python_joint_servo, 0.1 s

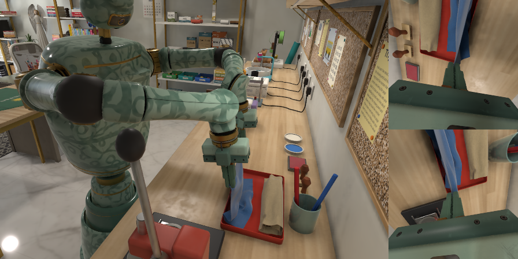R joints 110 22 -109 83 -110 83 116, 580 -104 985, 19 4 -98, 97 17 20, 2. L joints 106 24 -100 92 114 -96 17, 544 97 988, 20 3 -98, -97 -16 -20, 2. Torso joints 312. Base. Camera 741 -617 1393, -42 80 -44, 88 48 2
right.servo_j([1.922, 0.391, -1.894, 1.454, -1.916, 1.453, 2.029])
right.gripper.move(0.002)
left.servo_j([1.849, 0.421, -1.753, 1.614, 1.998, -1.674, 0.302])
left.gripper.move(0.002)
torso.move(0.312)
base.move(0.000, 0.000, 0.000)

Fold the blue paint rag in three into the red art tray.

right.servo_j([1.844, 0.300, -1.900, 1.246, -1.903, 1.418, 1.935])
right.gripper.move(0.000)
left.servo_j([1.767, 0.379, -1.737, 1.442, 1.945, -1.639, 0.169])
left.gripper.move(0.000)
